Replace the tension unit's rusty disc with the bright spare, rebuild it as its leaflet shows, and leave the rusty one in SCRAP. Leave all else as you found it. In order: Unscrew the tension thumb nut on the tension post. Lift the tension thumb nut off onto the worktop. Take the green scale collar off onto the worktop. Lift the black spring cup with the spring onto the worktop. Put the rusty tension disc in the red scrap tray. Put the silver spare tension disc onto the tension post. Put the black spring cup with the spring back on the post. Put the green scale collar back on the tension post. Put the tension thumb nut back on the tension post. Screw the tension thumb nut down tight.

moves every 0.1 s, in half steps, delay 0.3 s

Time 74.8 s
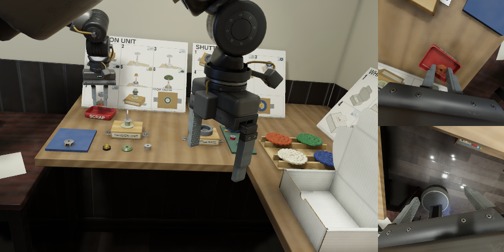C525 R514565357500600500556500417110e489485300 L425605508500600500405500470026e373518477

L500514506
L501528513
L501542513e507540507
L501544507
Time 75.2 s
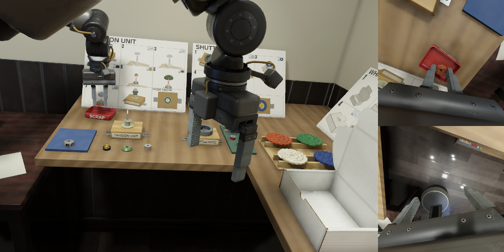C525 R514565357500600500556500417110e489486300 L424605508500600500405500470026e373518477

L499538501
L500526500500502500510
L501512499501500499506
hold
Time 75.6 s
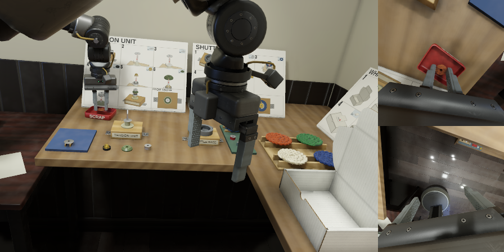C525 R514565357500600500556500417110e489485300 L425611510500600500405500470026e375523478

L500500500500500500500
hold
hold
hold
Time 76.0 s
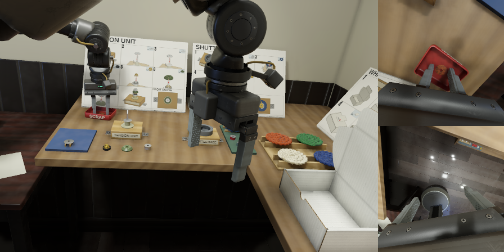C525 R514565357500600500556500417110e489485300 L425615510500600501405500470032e375526478

L500482500
L500462500
L500438500
L499422496
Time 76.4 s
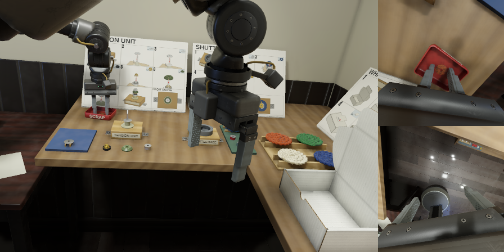C525 R514565357500600500556500417110e489485300 L425615510500600500405500470032e375526478

L500404489
L499398476
L494416445500502500500
L488444412500502500510e451448497
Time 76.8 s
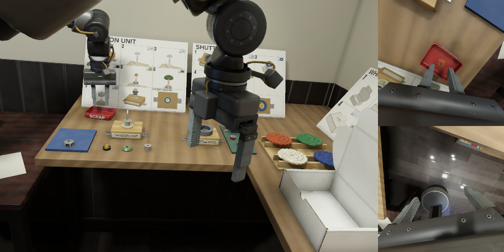C525 R514565357500600500556500417110e489485300 L425603510500600500405500470032e374520477

L486472389e445458500
L485488382e459460495
L486500381e469474496
L486502378e477480497
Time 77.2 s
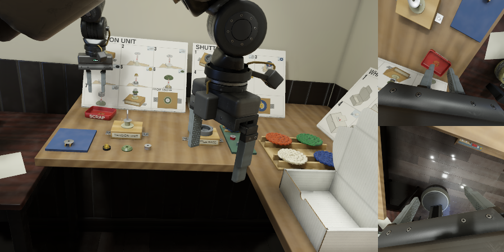C525 R514565357500600500556500417110e489485300 L424589501500600501404500471032e368510476

L486502378
L486502378497502500500
L486510381
L487524385
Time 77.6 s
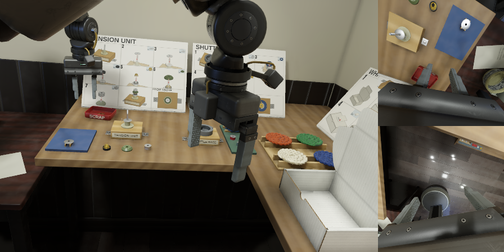C525 R514565357500600500556500417110e489486300 L421588476500600501404501471042e361504475

L491550406
L493572429e540528501
L495570463
L498556483
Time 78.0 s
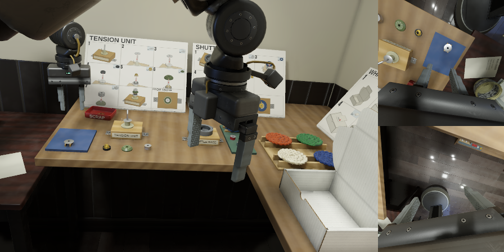C525 R514565357500600500556500417110e489486300 L418589456500600501404501472042e363503475

L499530496
hold
hold
hold
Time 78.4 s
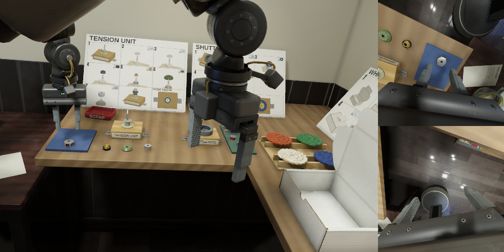C525 R514565357500600500556500417110e489486300 L418602447500600500404500472042e369508475

hold
hold
hold
L501500501
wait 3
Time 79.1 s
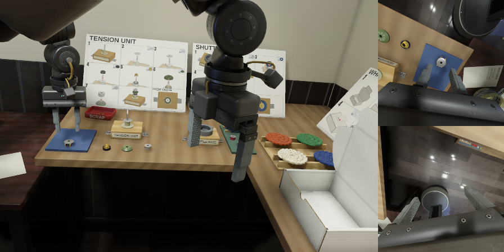C525 R514565357500600500556500417110e489486300 L418603447500600500404500472042e369510475

L500514497
L500526494
L502540493
L502542496
L500534497
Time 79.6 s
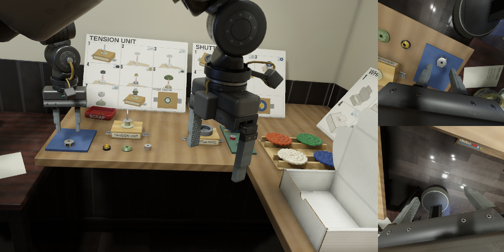C525 R514565357500600500556500417110e489486300 L418604447500600500404500472042e369510476

L499522499
L499510499
L500504500
hold
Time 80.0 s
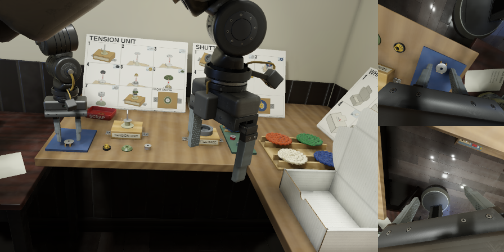C525 R514565357500600500556500417110e489486300 L418610446500600500404500472042e372515476

L500500500500500500477
hold
hold
hold
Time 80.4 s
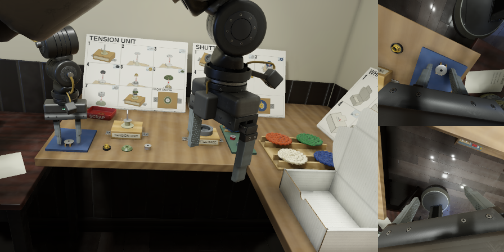C525 R514565357500600500556500417110e489486300 L418612446500600500404500472042e373516477

hold
hold
hold
L500500500500500500490
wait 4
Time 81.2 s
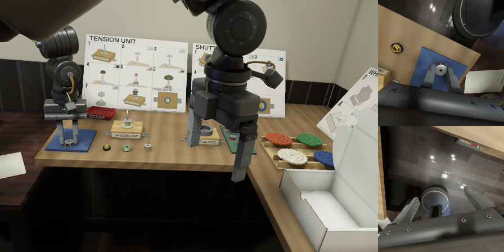C525 R514565357500600500556500417110e489486300 L418613446500600500404500472026e372516477

L500482500500494500500
L500460500500488500500
L504432502500478500500
L507418504500470500500e481444485
L518412513500462500500
L529420522500460500500
L544438535500460500500
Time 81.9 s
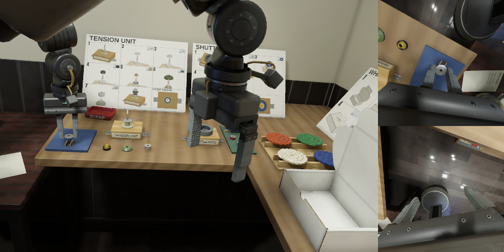C525 R514565357500600500556500417110e489486300 L418606446500600500406500465026e371512476

L561454547500460500500
L575474559501462501500
L586488567501460501500
L592496570500460500500e570506472
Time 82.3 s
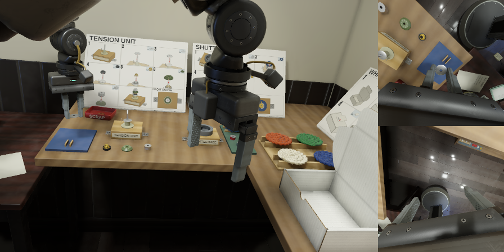C525 R514565357500600500556500417110e489486300 L423591450501600500418500443026e369503473

L594498573501460499500
L590498572501464499500
L582502566501466499500
L561512550503474500500
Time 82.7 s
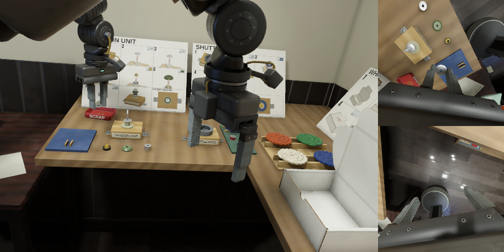C525 R514565357500600500556500417110e489486300 L436587460500600500433499426026e379503469

L540522531503484500500
L518532516
L506532506501498499500
L500522503
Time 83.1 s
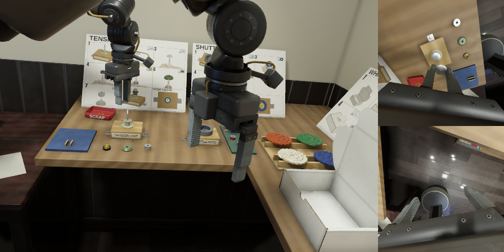C525 R514565357500600500556500417110e489486300 L454587474500600499454499411026e394507462

L500510500
hold
hold
hold
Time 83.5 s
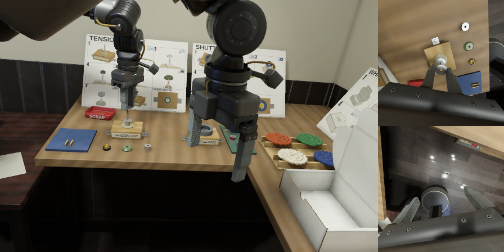C525 R514565357500600500556500417110e489486300 L456593476500600500457500410026e397511461

L499502499
L499504499
L499508499
L499506499
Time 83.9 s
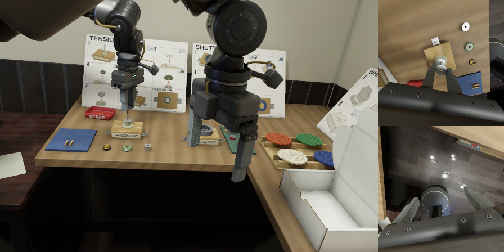C525 R514565357500600500556500417110e489486300 L456593476500600500457500410026e397511461

L499506499
L500506500
L499510501
L500512500
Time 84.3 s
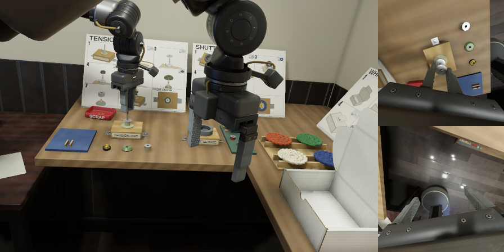C525 R514565357500600500556500417110e489486300 L456594476500600500457500410026e397512462

L500514500
L500514500
L499514499
L499512499
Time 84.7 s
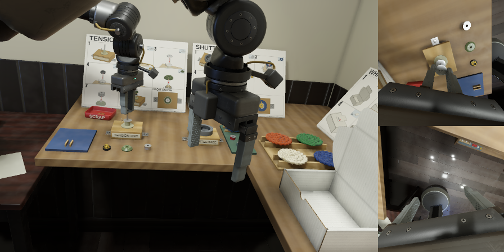C525 R514565357500600500556500417110e489486300 L456596476500600500457500410026e397513462

L500512500
L500512500
L500512500
L500512500
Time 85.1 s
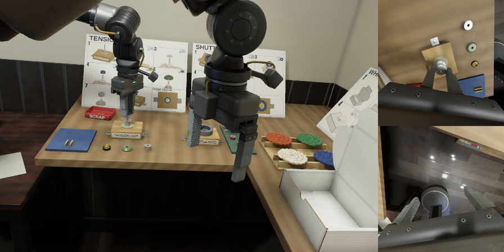C525 R514565357500600500556500417110e489486300 L456599476500600500457500410026e397514463

L499514499
L499514499
L500510500500500500510
hold
